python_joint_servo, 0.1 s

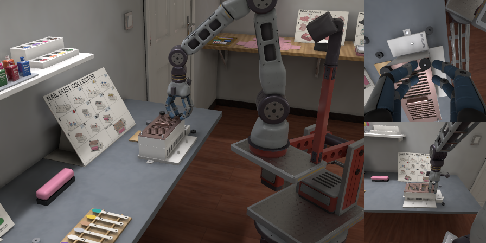R joints 42 5 127 0 48 -155, 598 -255 899, -1 0 -100, -39 92 1, 28, tips 18 -22 147, 18 22 147, -18 22 146, -18 -22 147. Torso joints 276. Base. Camera 1489 954 1530, -55 -73 -40, -80 60 0
arm.servo_j([0.735, 0.089, 2.224, -0.004, 0.838, -2.702])
arm.gripper.move(0.028)
arm.move_thumb(0.018, -0.022, 0.147)
arm.move_index(0.018, 0.022, 0.147)
arm.move_middle(-0.018, 0.022, 0.146)
arm.move_ring(-0.018, -0.022, 0.147)
torso.move(0.276)
base.move(0.000, 0.000, 0.000)

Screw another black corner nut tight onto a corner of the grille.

arm.servo_j([0.735, 0.085, 2.236, 0.001, 0.830, -2.947])
arm.gripper.move(0.029)
arm.move_thumb(0.018, -0.022, 0.146)
arm.move_index(0.018, 0.023, 0.147)
arm.move_middle(-0.018, 0.021, 0.146)
